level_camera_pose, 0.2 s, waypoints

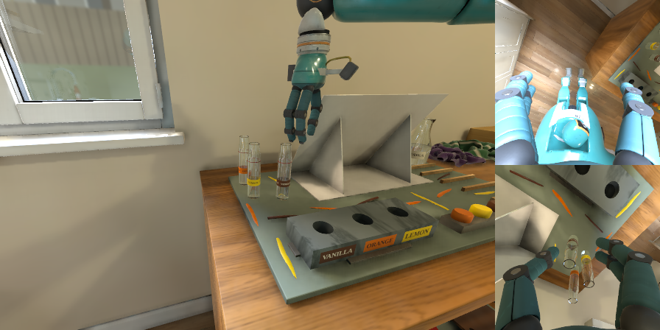R 124 87 427, 1 100 2, -62 2 -78, 55, tips 0 -37 145, 12 35 147, -12 35 147. L -223 -138 154, -1 100 0, 70 0 72, 126, tips 0 75 145, 12 -74 147, -12 -74 147. Base. Head -46 21. Camera 291, 0 36 93, 100 0 0
R531522357501600502438502422055t500500500i500500500m500500500 L444466288499600500570500572126t500500500i500500500m500500500 B500500500 E500500

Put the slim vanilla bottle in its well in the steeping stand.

R527522363502600502436503424055t500500499i500501500m500501500 E501500
